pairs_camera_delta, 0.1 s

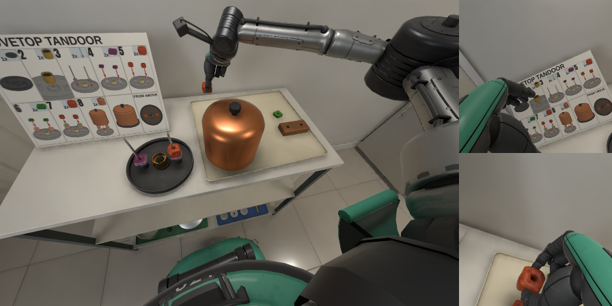R -78 -239 536, -29 56 77, -6 -82 57, 17, tips 15 24 124, 15 68 125, 6 45 62, -10 42 56, -22 42 51. L -370 -75 121, 7 20 98, 30 93 -21, 96, tips 15 12 123, 21 -106 124, 4 -106 125, -13 -107 122, -28 -104 102. Base. Camera 443, 6 -58 -82

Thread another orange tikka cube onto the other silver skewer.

R: position x=-36 y=+26 z=-35 rotation rx=+0.1 ry=-1.1 rz=-1.6 grip=-15 thumb thumb_x=+1 thumb_y=+11 thumb_z=-3 index index_x=+2 index_y=-11 index_z=-2 middle middle_x=+0 middle_y=+0 middle_z=+0 ring ring_x=-1 ring_y=+0 ring_z=+0 little little_x=+1 little_y=-1 little_z=+1 | L: position x=+0 y=+1 z=+0 | base forward=+0 left=+0 turn_left=+0.0
